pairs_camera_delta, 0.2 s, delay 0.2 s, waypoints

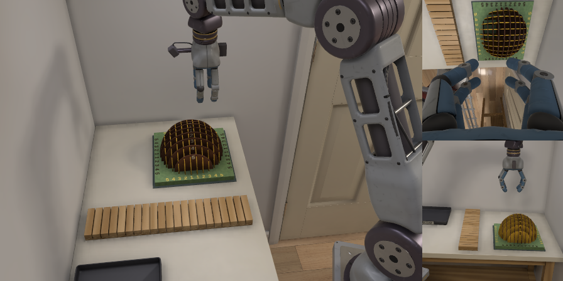R -15 -133 1062, 0 74 67, -13 -66 74, 45, tips 18 -31 147, 18 31 147, -18 31 146, -18 -31 146. Base. Camera 854, 0 -77 -64

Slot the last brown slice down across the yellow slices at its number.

done
